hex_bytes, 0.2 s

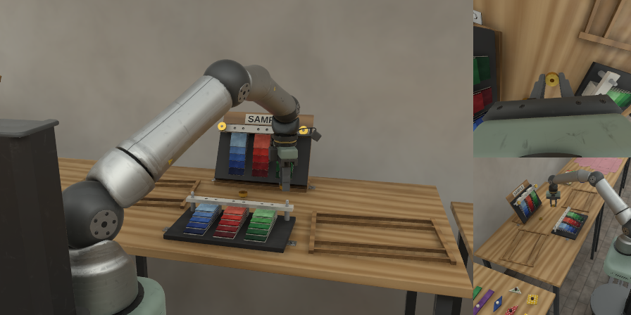R 133 465 1302, 0 100 0, 12 0 -99, 27. Base. Camera 533, 0 28 96, 100 1 0

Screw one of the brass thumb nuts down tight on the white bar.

794A157097FD8093AED4D800800800
